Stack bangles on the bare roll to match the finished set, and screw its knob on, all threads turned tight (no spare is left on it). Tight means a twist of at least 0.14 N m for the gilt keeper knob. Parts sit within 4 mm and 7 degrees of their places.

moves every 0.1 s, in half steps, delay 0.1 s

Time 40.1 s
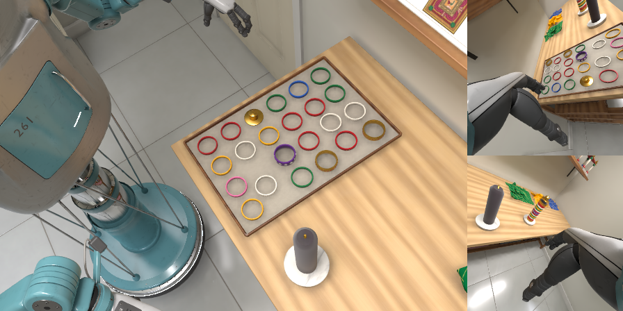C561 R436702277500600500591500459096t515488623i521606624m504606625e349683272 L460724471500600500409500541096t515512623i521394624m504394625e376707483

hold
Lm500502500
Li498500500m500519499
Li496500500m500544485
Li495500500m501555462
Lm502540457
Li498500500m502517469
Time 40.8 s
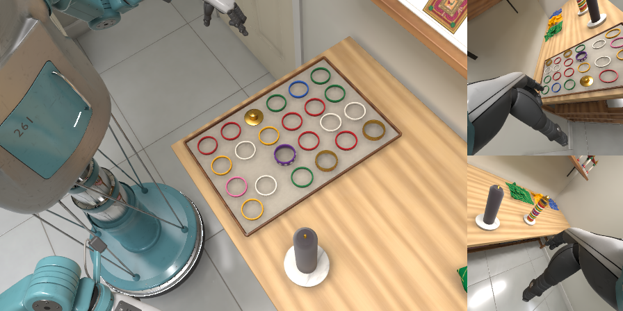C561 R436702277500600500591500459096t515488623i521606624m504606625e349683272 L460724471500600500409500541076t515512623i517395624m505448599e376707483

Lm501504487
Lm500501493
Li500501500
R500500498 L502504498496498502500t500494501i499506501m500500497
R498500496500498500500 L507510495492496503500t500489501i499511501
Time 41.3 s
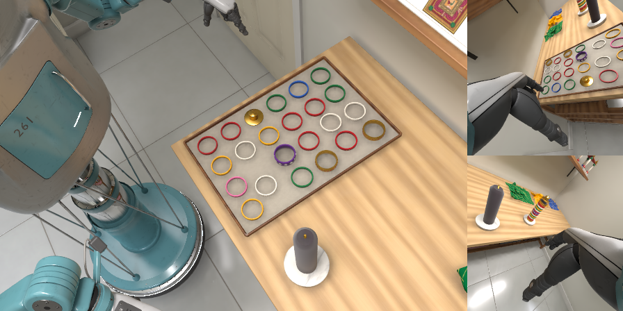C561 R436702277500600500591500459096t515488623i521606624m504606625e349683272 L460724471500600500409500541071t515512623i516396624m506456575e376707483

R497500492 L513518489485492507500t500488501
R495500489500496500500 L517524486479488508500t500494500i500506500
R493500487500494500500 L521528486473486509500t500495500i501504500
R493500485500494500500 L523532486469484511500t500496501i501505501m500500499
R494500483500494500500 L526534484467482511500t500490501i500510501m500500497
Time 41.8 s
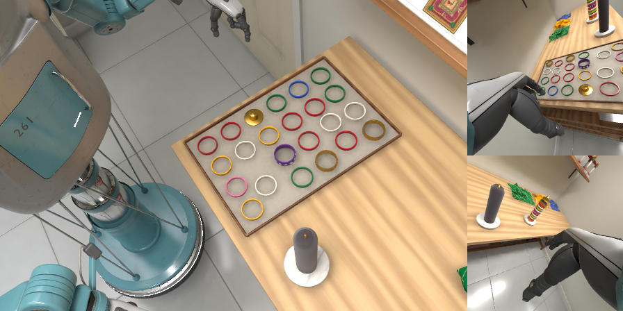C561 R435702275500600500593500462096t515488623i521606624m504606625e347683271 L464730467494598481405500532051t515499624i515408625m506456575e379709480

R494500483500494500500 L526532484465482509500t500499500i500501500m500501500
R494500483500494500500 L523530486465482507500m500500501
R491500485500494500500 L523530488465482507500
R491500485500494500500 L523530488467482507500i500498500
R494498483500494500500 L523530488467482505500
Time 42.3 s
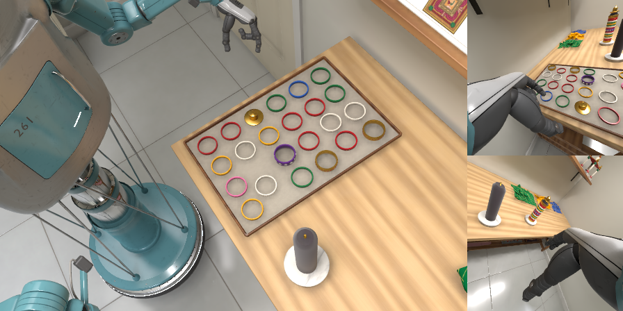C561 R433702270500600500595500467096t515488623i521606624m504606625e344682269 L471738462492587450401500516048t515496625i515410625m506456574e384712473

R496498483500496500500 L523528488465482505500
R494498483500496500500 L523526490466482503500
R493498485500494500500 L521524492468484501500
R495498487500494500500 L517520494472486499500
R497500492 L515516495480488500500
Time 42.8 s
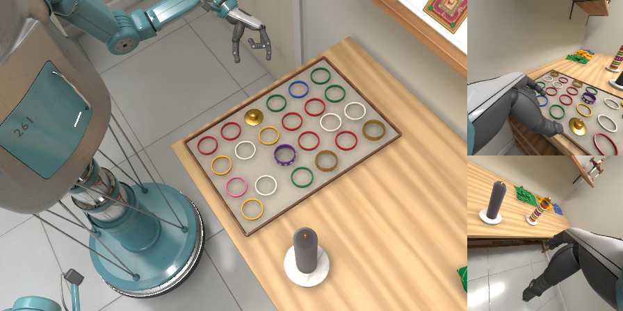C561 R432701266500600500596500472096t515488623i521606624m504606625e342680268 L477744459500567426400500501049t515497625i515410626m506456574e388714466

R499500494500498500500 L510512497486492501500
R498500496 L506506499492496499500
hold
hold
hold
B503498500
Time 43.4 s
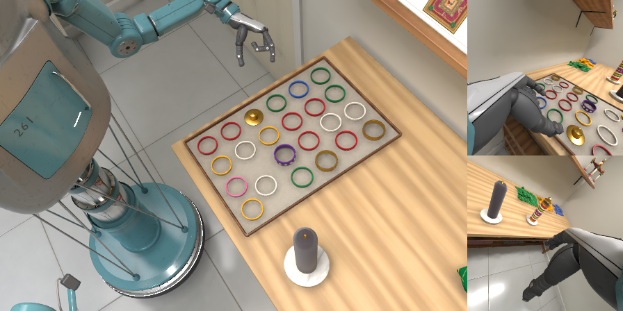C561 R431701265500600500596500474096t515488623i521606624m504606625e341680267 L479746458504560420400501496049t515497625i515410626m506456574e390714464

B509494501
B518487501
B527481501
B536475502
B542470503
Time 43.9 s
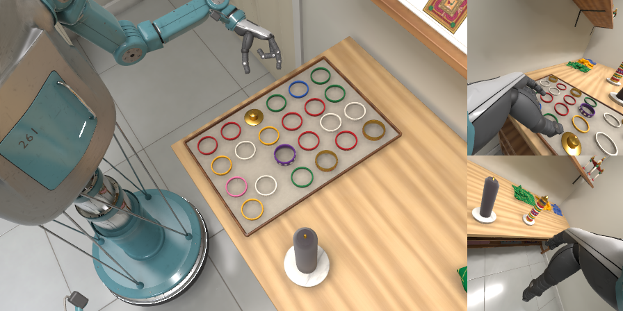C561 R437701256500600500597500474096t515488623i521606624m504606625e346680260 L484746449504560420400501496049t515497625i515410626m506456574e394714456

B547467503
B551465503
B553463503
B553462503
B552463503
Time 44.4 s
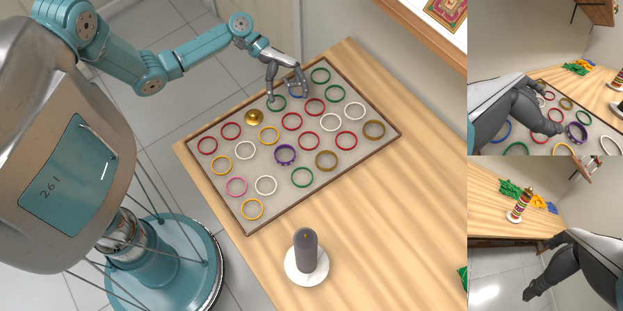C561 R456701228500600500597500475096t515488623i521606624m504606625e364680232 L501746422505560420400500494049t515497625i515410626m506456574e410714430

B549466503
B545469503
B539473502
B532477502
B524483502
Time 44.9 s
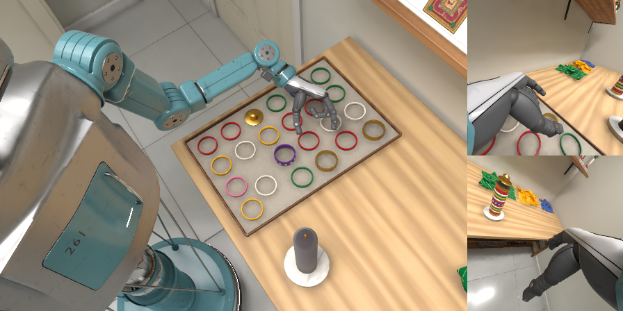C561 R474701203500600500597500476096t515488623i521606624m504606625e382680205 L516746397505560420400500494049t515497625i515410626m506456574e426714403

B515489501
B506496500
hold
hold
hold
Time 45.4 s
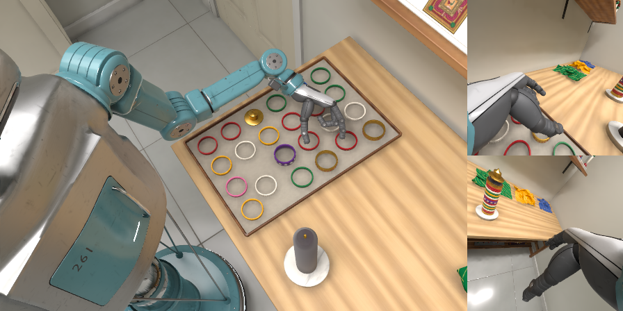C561 R477701198500600500597500476096t515488623i521606624m504606625e387680198 L520746392506560420400501493049t515497625i515410626m506456574e431714395

hold
hold
hold
L502512500500502500500t500499500i500501500
L504526498500504502500t500497500i500504500m500500499
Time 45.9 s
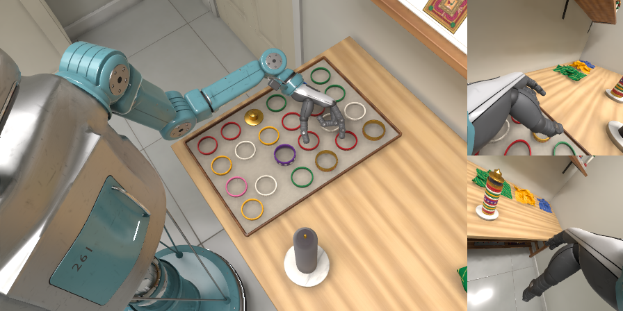C561 R477701198500600500597500476096t515488623i521606624m504606625e387680198 L520746392506560420400501493048t515497625i515410626m506456574e431714396

L506544499500504502500t500499500i500501500m500501500
L506558499500504500500t500496500i500503500m500500499
L506568499t500501500i500499500m500500501
L504566500
L502552500
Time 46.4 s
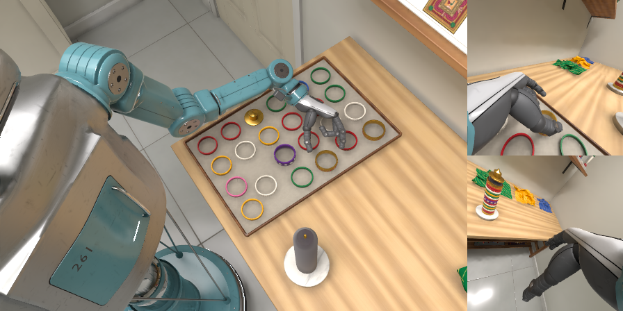C561 R477701198500600500597500476096t515488623i521606624m504606625e387680198 L521760392503560420400500497045t515494625i515412626m506456574e436713396

L500536502502502500500
L500518502
hold
hold
hold
L498518496
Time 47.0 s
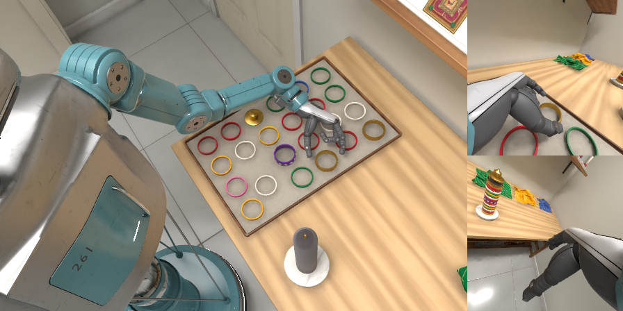C561 R477701198500600500597500476096t515488623i521606624m504606625e387680198 L521766392502560420400500498047t515496625i515411626m506456575e440711397

L499532494
L500530496
L500518500
L500508500
hold
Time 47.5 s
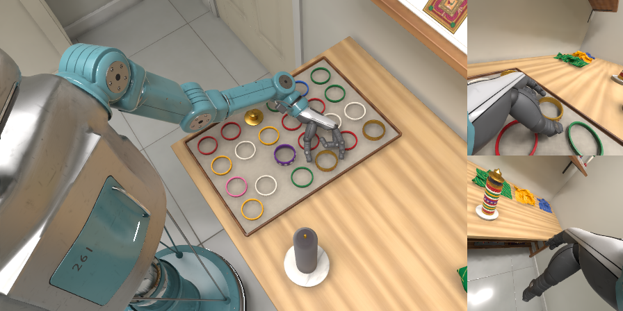C561 R477701198500600500597500476096t515488623i521606624m504606625e387680198 L521771391502560420400500498047t515496625i515411626m506456575e443710397

hold
Lt500498500i500502500
Lt500493500i500508500
Lt500489500i500511500
Lt500490500i500510500
Lt500501500i500500499
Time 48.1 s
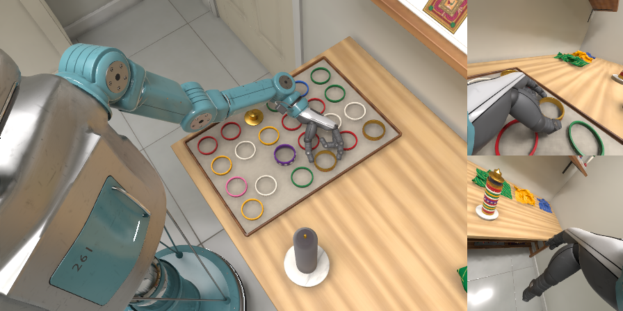C561 R477701198500600500597500476096t515488623i521606624m504606625e387680198 L521772391502560420400500498036t515489625i515419626m506456575e444710397

Lt500498500i500503500m500500498
Lt500496500i500505500m500500497
Lt500494500i500506500m500500497
Li501506499m500500497
Lt500494499m500500497
Lm500500497
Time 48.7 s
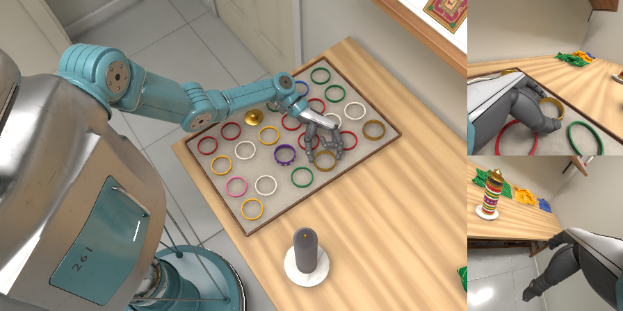C561 R477701198500600500597500476096t515488623i521606624m504606625e387680198 L521772391502560420400500498036t515489625i515420625m506456571e444710397

Li500506500m500500497
L500494500
L500484500m500500497
L500466500
L500444498
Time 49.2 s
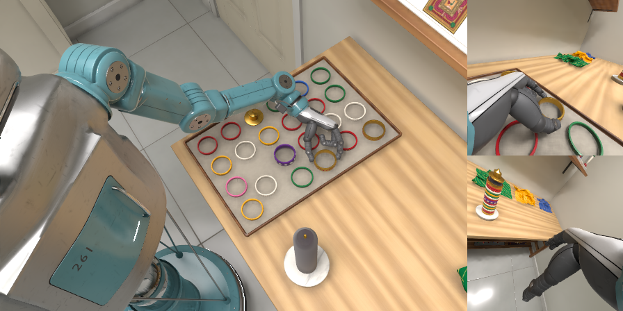C561 R477701198500600500597500476096t515488623i521606624m504606625e387680198 L521770391502561420400500497036t515489624i515420625m506456567e442711397

L498422496
L497402494
L495390489498502500500
L495386485498504500500
L496386481498504500500e490502503
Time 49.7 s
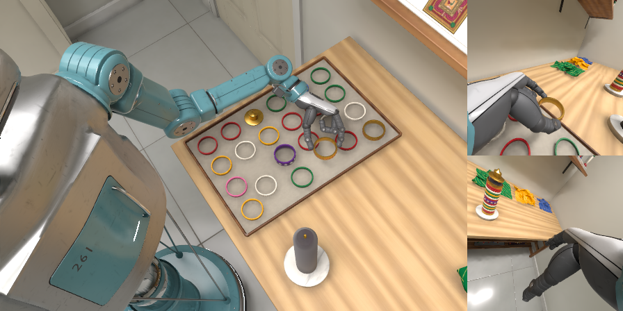C561 R477701198500600500597500476096t515488623i521606624m504606625e387680198 L520749390502561421400500498036t515489624i515420625m506456566e433714396

L494388479498504500500e498500502
L492388475498504500500
L493390473498504500500
L491392467498504500500
L492392463498506500500
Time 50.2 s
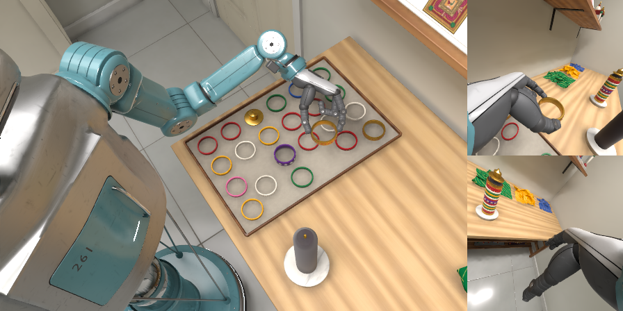C561 R477701198500600500597500476096t515488623i521606624m504606625e387680198 L518720384499561420400500501036t515489624i515420625m506456566e432713398

L490396457
L489398453500504500500e536490504
L487402446500504500500e542488498
L486404440498504500500
L485412432498504500500
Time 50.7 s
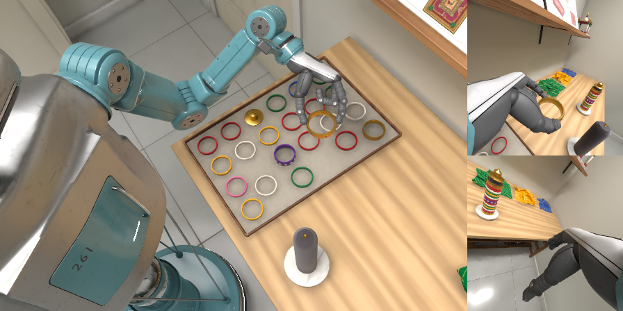C561 R477701198500600500597500476096t515488623i521606624m504606625e387680198 L516693372496561421400500504036t515489624i515420625m506456566e440711400

L483422424
L481438412
L478456401
L476484397e515508453
L476518399
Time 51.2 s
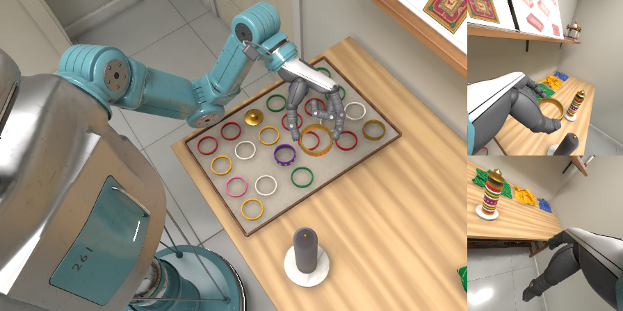C561 R477701198500600500597500476096t515488623i521606624m504606625e387680198 L511674351495561421400500506036t515489624i515420625m506456566e451707397

L477548407
L478570419
L480586436
L483598448e415526504
L486598462500502500500e422516520
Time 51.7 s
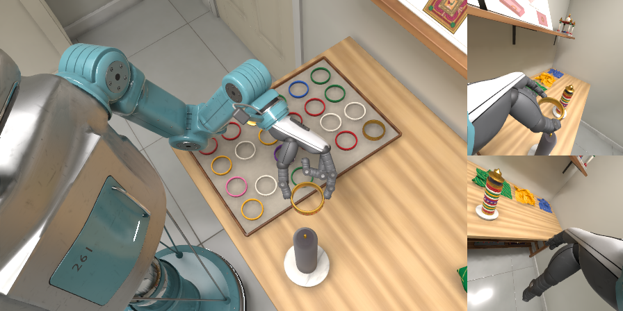C561 R477701198500600500597500476096t515488623i521606624m504606625e387680198 L505687328495560420400500506036t515489624i515420625m506456566e439715385

L490590477e441504532
L495570489e459498532
L496550496e474498522
L498530498
hold
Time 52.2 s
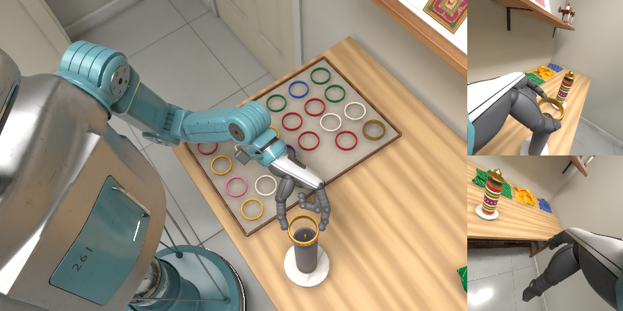C561 R477701198500600500597500476096t515488623i521606624m504606625e387680198 L503708322494560420400500507036t515489624i515420625m506456566e425716391

hold
hold
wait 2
L500498502
hold
hold
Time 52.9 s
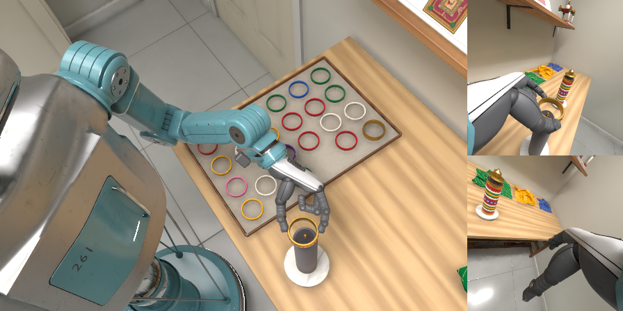C561 R477701198500600500597500476096t515488623i521606624m504606625e387680198 L503709322494560420400500507036t515489624i515420625m506456566e424716391

hold
L504510498
L506520497
L504530498
L502536500
L500542500
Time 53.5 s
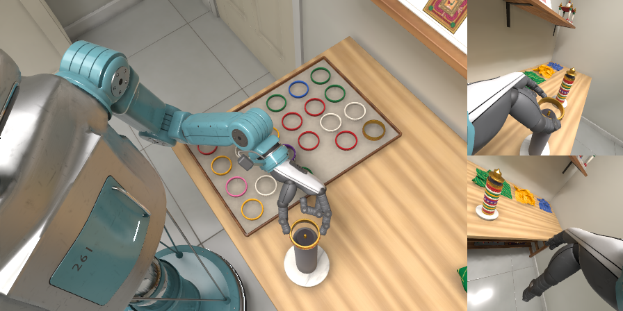C561 R477701198500600500597500476096t515488623i521606624m504606625e387680198 L504713322494560420400500507036t515489624i515420625m506456566e423716391

L500546500
L500554500
L500564500
L498580500
L500592500
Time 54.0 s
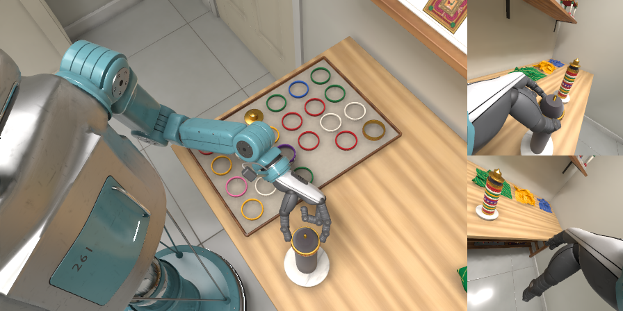C561 R477701198500600500597500476096t515488623i521606624m504606625e387680198 L504726322494560420400500507036t515489624i515420625m506456566e419717392

L500602500
L500606500
L500604500e506500499
L500596502e514500497
L500580500e518500498
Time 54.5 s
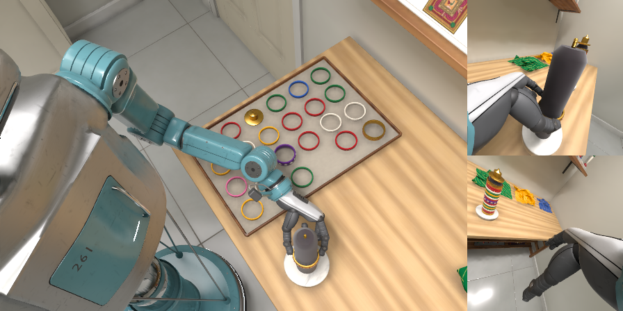C561 R477701198500600500597500476096t515488623i521606624m504606625e387680198 L504752321494560420400500507036t515489624i515420625m506456566e418716393

L500562500e518500498
L502542500e513502495
L500526502
L500512500
hold
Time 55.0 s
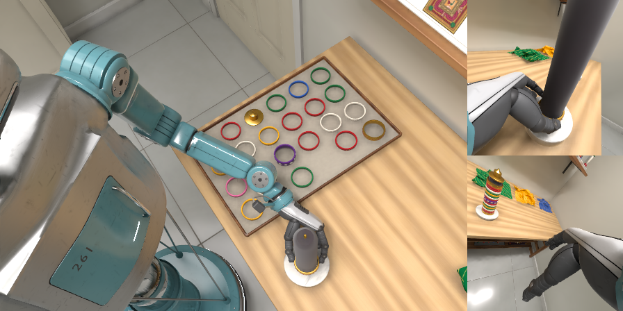C561 R477701198500600500597500476096t515488623i521606624m504606625e387680198 L504767322494560420400500507036t515489624i515420625m506456566e421717392

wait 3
Lt500495500i500504500
Lt500498500i500501500
Lt500501500i500499500
Lt500502500i500499500
Lt500502500i500498500
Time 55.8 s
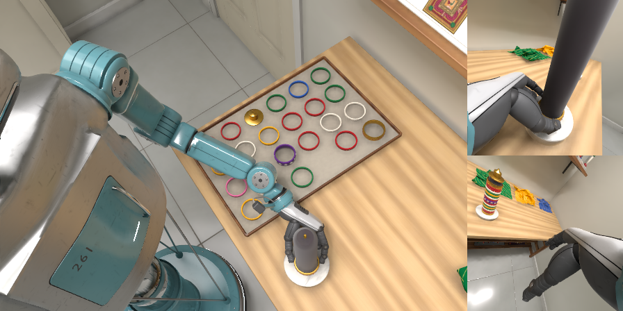C561 R477701198500600500597500476096t515488623i521606624m504606625e387680198 L504768322494560420400500507037t515490624i515419625m506456566e421717392

Lt500503500i500498500
Lt500505500i500494500m500500501
Lt500504500i500494500m500500505
Lm500500506
Lm500500506
L500500502m500500504
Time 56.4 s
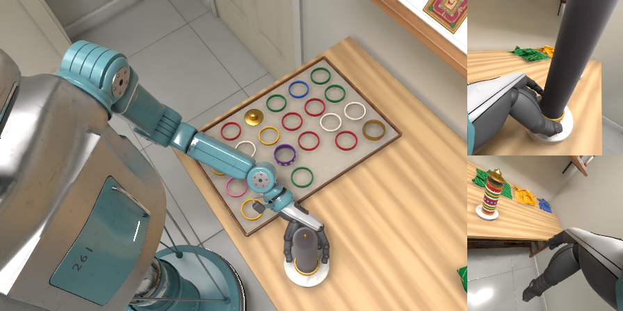C561 R477701198500600500597500476096t515488623i521606624m504606625e387680198 L504768322494560420400500507046t515495624i515412626m506457570e421717392

L499498512
L497494526t500499500
L491492547m500500501
L481492566
L470492581500498500500
